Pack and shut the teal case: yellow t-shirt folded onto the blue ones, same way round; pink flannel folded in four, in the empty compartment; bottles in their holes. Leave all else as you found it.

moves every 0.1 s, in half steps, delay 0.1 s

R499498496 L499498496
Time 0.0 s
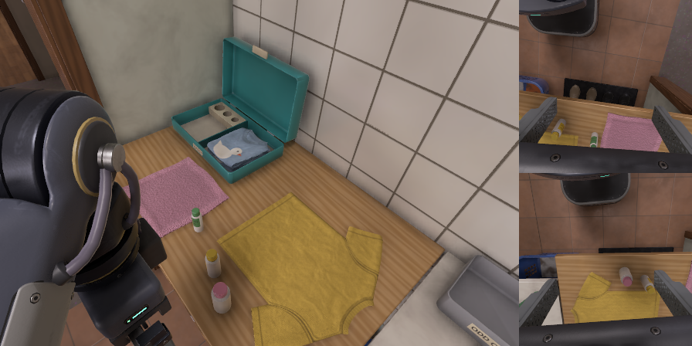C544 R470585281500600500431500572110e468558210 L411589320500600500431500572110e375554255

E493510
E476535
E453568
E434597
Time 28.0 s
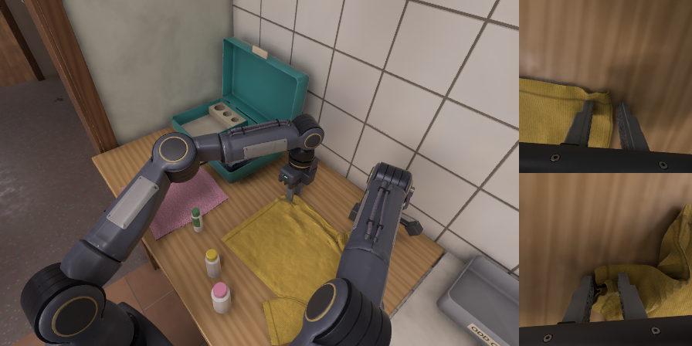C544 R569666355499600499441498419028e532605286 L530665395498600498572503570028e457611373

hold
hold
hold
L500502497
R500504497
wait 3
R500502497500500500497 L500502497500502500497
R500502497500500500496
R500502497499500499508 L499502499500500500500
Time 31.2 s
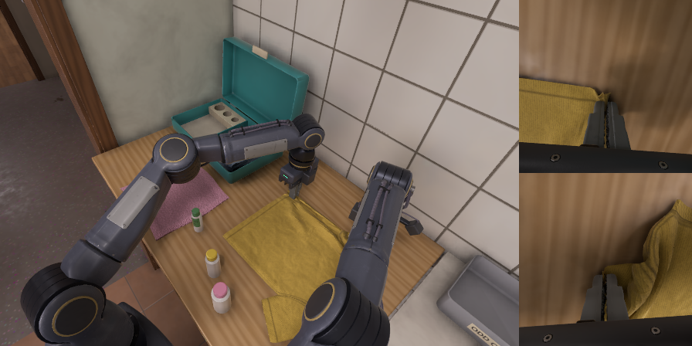C544 R569663355500600499441499419003e532604286 L531665395498600499572502569002e456611374

R498454496504502496500 L497480497503500497500
R498450496505502494500 L497478497504500496500
R500450497507502496504 L497478497504500496500
R497450497506502497500 L496478496504500496500
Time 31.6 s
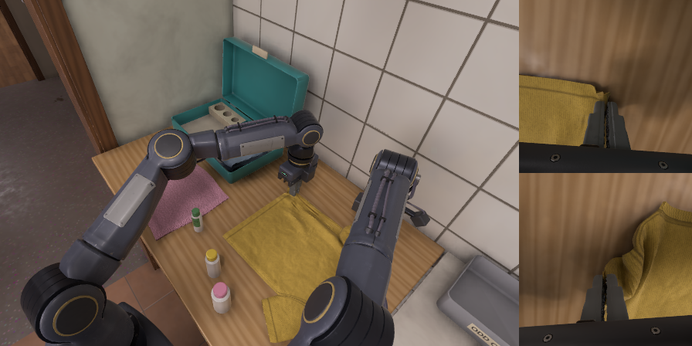C544 R569653355503600503440504420003e530598284 L530661395501600501572499569002e454608374

R497450497505502494500 L494480495505500494500
R496454496505502494500 L493480496505500494500
R497460494505504494500 L494480495505500494500
R497470494507504493500 L493484493505500494500
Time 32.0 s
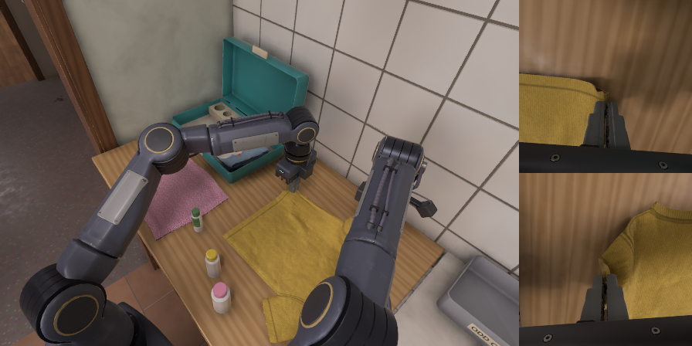C544 R569643355507600507438510422003e528592281 L529657395505600505572493569002e450604374

R496476493510504493500 L490486493507500493500
R488482486511508491500 L488488492511500488500
R481486479515512490500 L486488489514500485500
R472488471517512488500 L481488485515500484500e445480509
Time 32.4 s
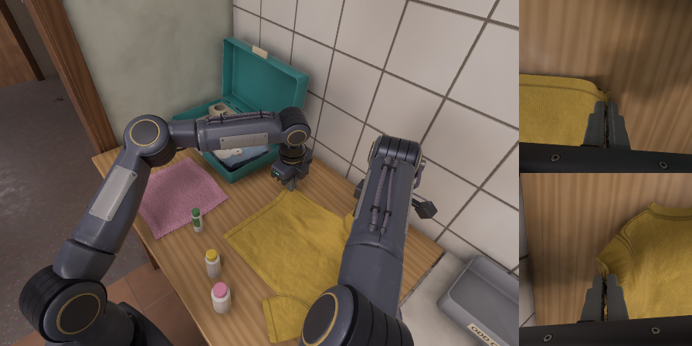C544 R566639352515598514435521427003e527581271 L527654393513598513571482568002e441599376

R466490463517512488500 L478490482516500483500
R462494459517512488500 L478492482516500483500
R463496460517512488500 L478494482515500484500
R465500464515512490500 L481496482515500484500
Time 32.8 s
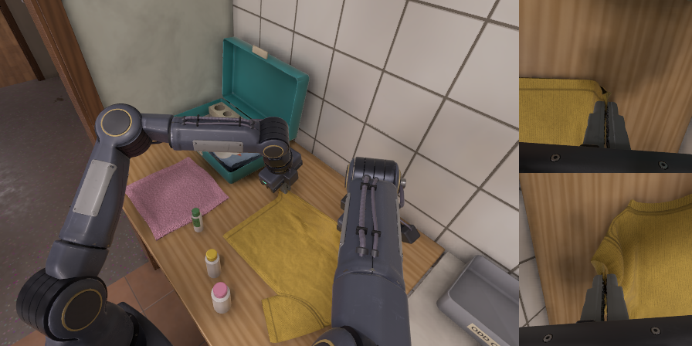C544 R559638344526593525431536437003e520568256 L522653389525594525567465565002e429594376

R466506468515512492500 L483500484515500484500
R471514470514512494500 L485504486514500485500
R471520470514510494500 L485506486512500487500
R474524473514510494500 L487508488512500487500
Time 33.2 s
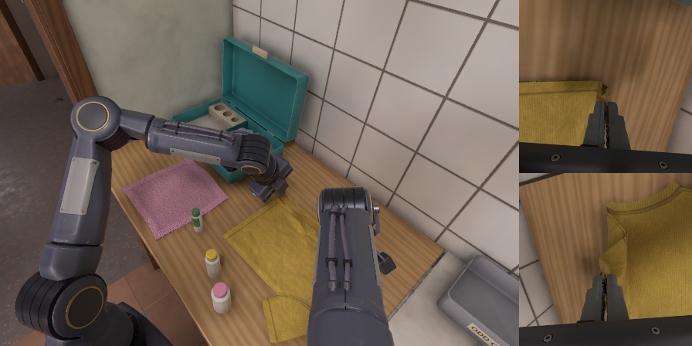C544 R552641338533588533429546447003e514562247 L519654386535587534563451561002e421589374

R474530473514510494500 L487510488514500488500
R474532475514508494500 L490510488512500490500
R478534477513508495500 L491512489511500488500e487498499
R480534478510508495500 L490514490510500490500
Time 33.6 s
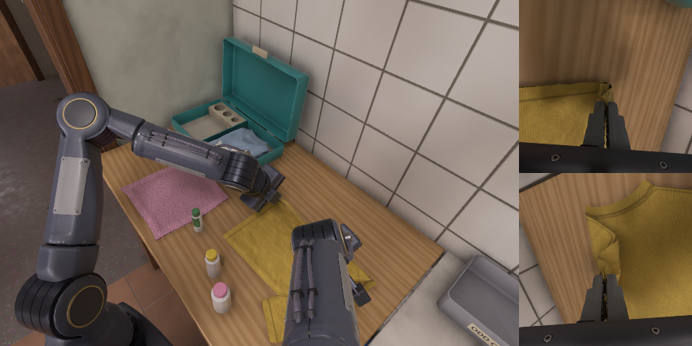C544 R547648333539583539427554458003e509559244 L517656384543580542558440555002e418586372

R481530482510508495500 L491512492508500491500
R481530482510508495500 L493510493508500491500
R485524483507506498500 L493508493507500493500
R493512490504502498500 L497504494
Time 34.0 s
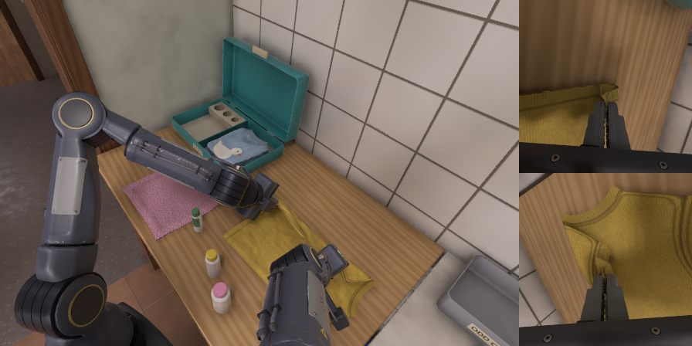C544 R543654329544579542427559465003e504558245 L515659383548575546554433552002e416586372

R498504496
hold
L499498499
hold
hold
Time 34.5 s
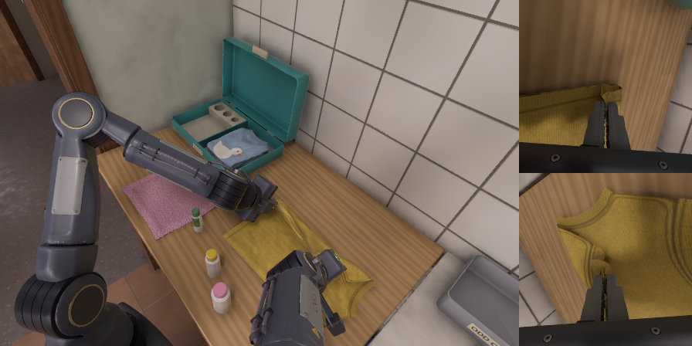C544 R543655329544579543427559465003e504558246 L515659383548574546554433552002e416586372

hold
R497504497503502500500 L497500497501500499500
R494510495506504497500 L496502496503500497500
R493516493507504496500e486500515 L494502495504500496500
R491518495508504497500e486502517 L493502493504500496500
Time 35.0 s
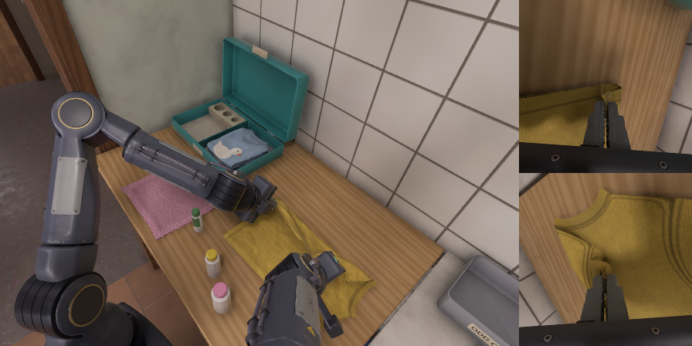C544 R542657329546577544428561468003e502558247 L514660382549573547553432551002e416586372

R493516493507504498500e482500519 L493502496504500496500
R493512493506504497500 L493502496
R496506496
hold
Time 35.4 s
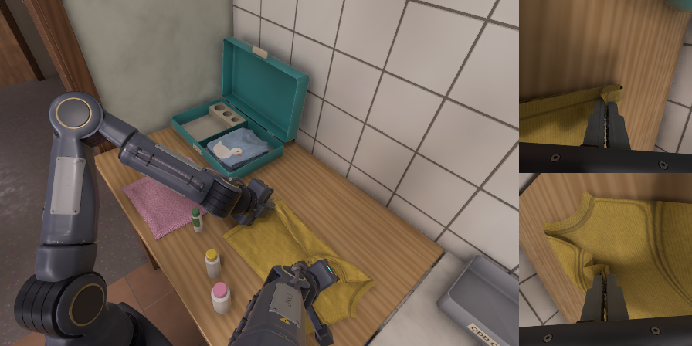C544 R541660328548574546428564473003e499558251 L513661382551571549551430549002e415586372

R500498497501500501500
hold
hold
hold
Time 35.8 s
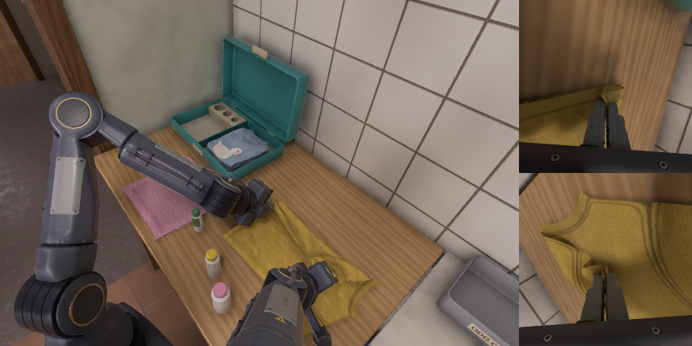C544 R541660328548574547428564473003e499558250 L513661382551571549551430549002e415586372

R500498500500500500517 L500498497501500499518
hold
hold
hold
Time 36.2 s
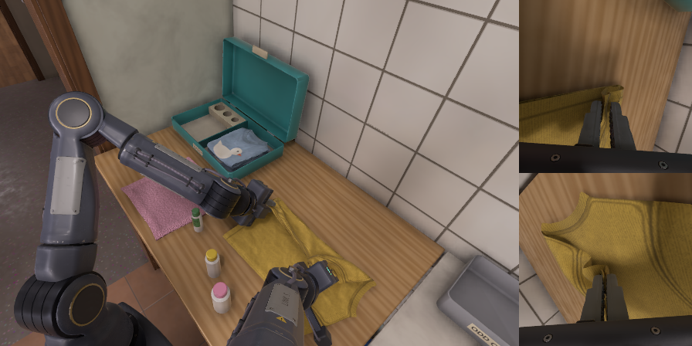C544 R541660328548575547428563473009e499558250 L513661381551570549551429549020e415586372

hold
hold
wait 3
R484492482 L484492485
R469484468 L469486471499500501500
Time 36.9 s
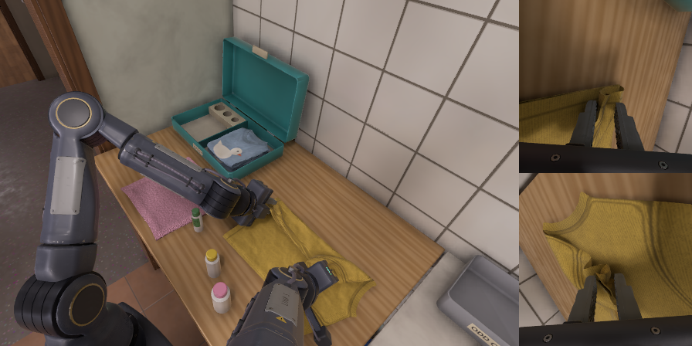C544 R541660328548574546428563473020e498557249 L513661381551571549551429549020e414585371

R466478466495500506500 L465476467493500507500
R475478471486500512500 L471474470488500513500
R478474474482498516500 L475472474484500517500
R477470475479496519500 L474470475481500520500e482482481
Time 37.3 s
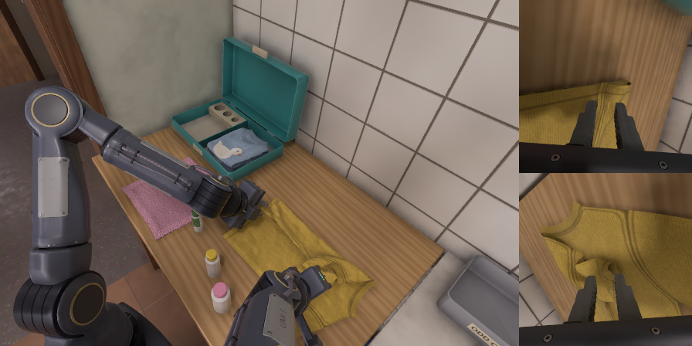C544 R534656321544580542424557469020e500556238 L506656375546577544555436553020e409578365

R477468478477496522500 L475466477479500522500e487490488
R478468479477496522500 L477466481479500522500e493496493
R484466482479496519500 L481464485481500520500e499500499
R488466486481498518500 L484464485482500519500
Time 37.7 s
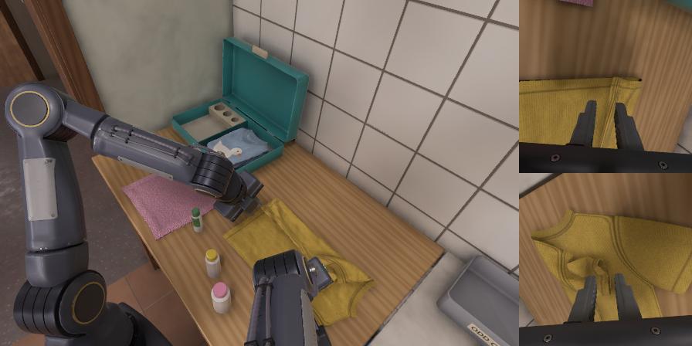C544 R530648316529591528418539459020e504556232 L501649370533589532564454562020e407576362

R493472490483498515500 L490470490485500516500
R493476493488498513500 L491476495488500513500
R497486494493500507500 L496486496493500507500
hold
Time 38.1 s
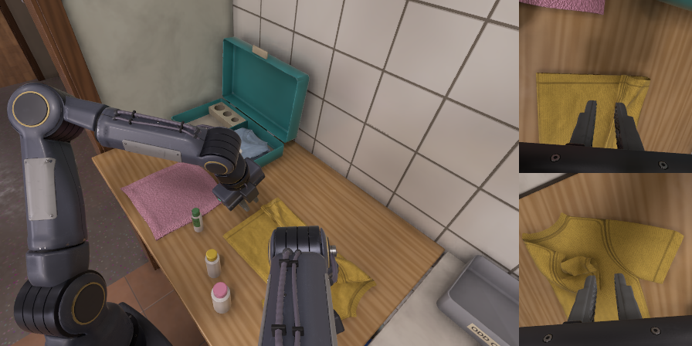C544 R528643315519596518415525454020e505557232 L499643369523595522569468566020e408577363

hold
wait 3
R500500500
hold
hold
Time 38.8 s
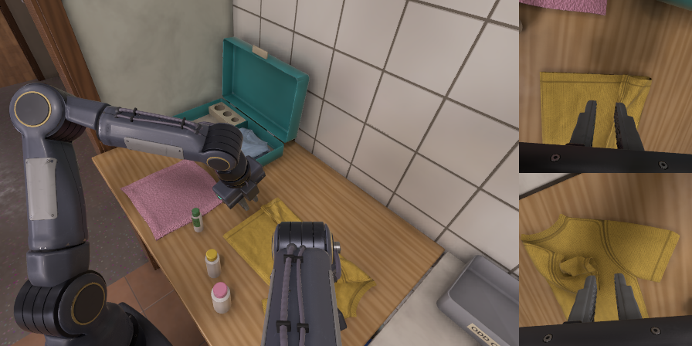C544 R528643315519597518415525454020e505557233 L499643369522595522569469566020e408577363

hold
R484508491497504503508 L488508492497500503508
R471518484495508506500 L478518482493500507500
R464524480495512509500 L470524477490500510500
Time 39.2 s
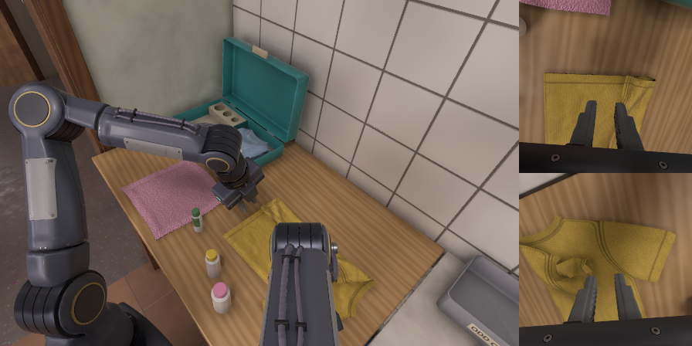C544 R525645313517597515413522456021e505557233 L496645367520596519569472567020e408577363

R461528477493516510500 L467528474489500512500
R457534476490520513500 L467532474488500513500
R458536477488520513500 L467536474486500515500
R465536481490520513500 L472536477486500515500e508522521
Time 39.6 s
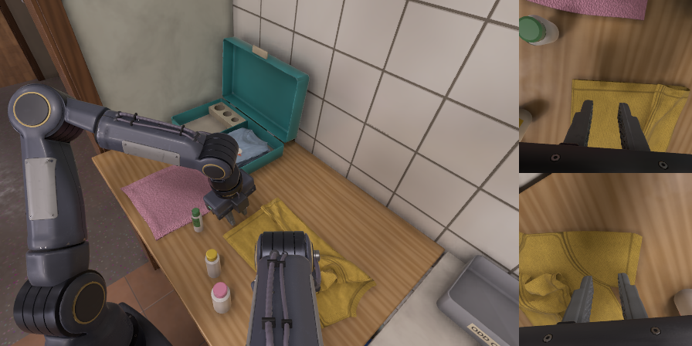C544 R517652309510599507406512468028e505557236 L489652362510599510571485568028e407578365

R471538484490520513500 L477536481486500515500
R481536488493514510500 L484536485490500510500
R488534492496506504500 L490534490495500506500
R493532496499502501500 L494530492
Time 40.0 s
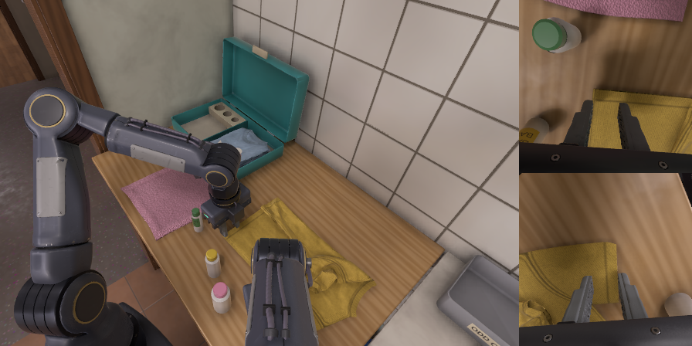C544 R512660306504600501403504477028e506558241 L486660359502600503572496569028e409582369

R494528497 L497526494
R497522497 L498522496
R498518496 L497518497
R500510497 L499510499
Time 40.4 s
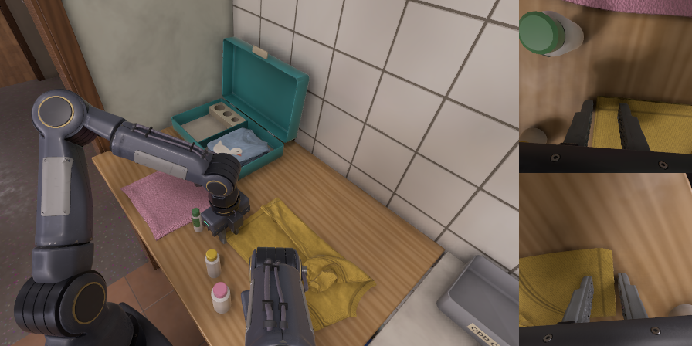C544 R511666306503600500403503478028e506559244 L485666359502600503572497569029e410584370

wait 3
R499502499500500500497 L499502499500500500497
R499504499 L499504499500500500496
hold
R499504499500500500497
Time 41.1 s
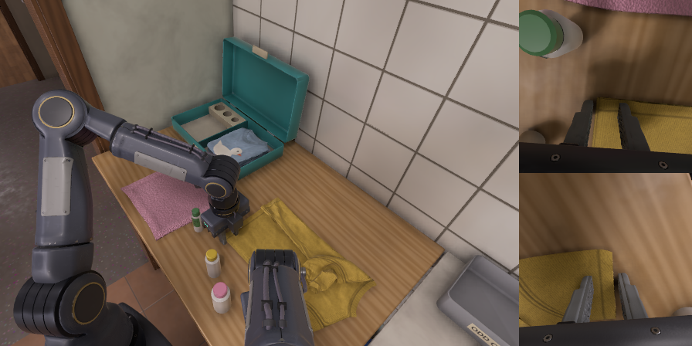C544 R512666306504600501403504478025e506559245 L485666359503600503572496569026e410584370

L497504497499500501497
R497504497500500503497
L497504497499500501497
R497504497499500501497
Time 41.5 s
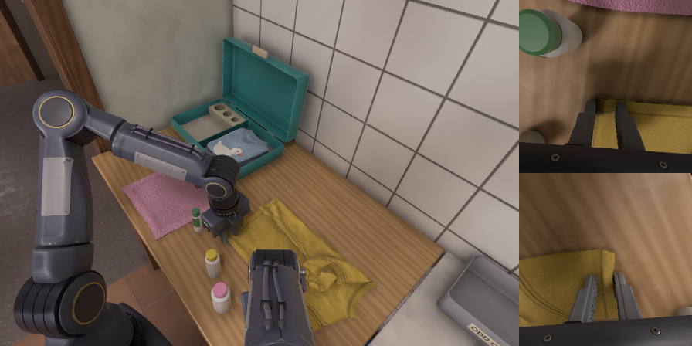C544 R512666306504600501403504478020e506559244 L486666359503600503572496569019e410584370

L497504497499500501497
R497504497500500500497
L497504497499500501497
R497504497500500503497
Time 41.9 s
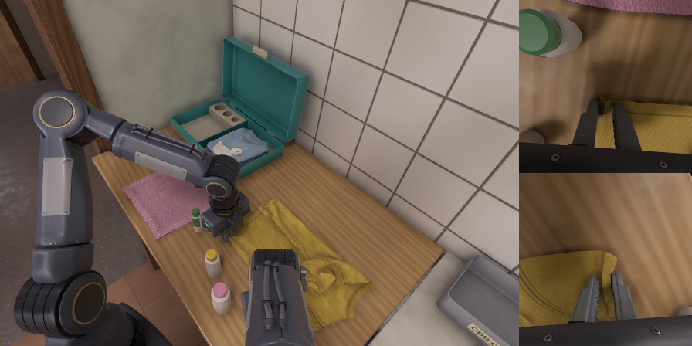C544 R512666306504600501403504478015e506559244 L486666359503600503572496569014e410584370

L497504497499500501497
R497504497499498501497
L497504497500500500497
R497504497500500500497
